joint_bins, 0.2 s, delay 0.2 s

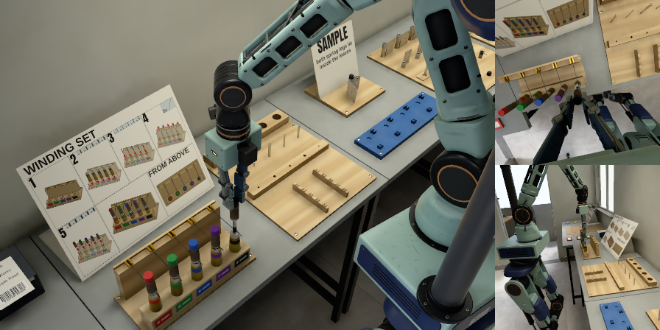R joints -14 24 34 117 -19 44 49, 340 286 223, -1 0 -100, 18 -98 -1, 19. Torso joints 428. Base. Camera -303 677 1049, 60 -39 -70, -54 -84 1

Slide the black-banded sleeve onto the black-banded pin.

124 135 123 130 122 120 133 0 128 128 128 128
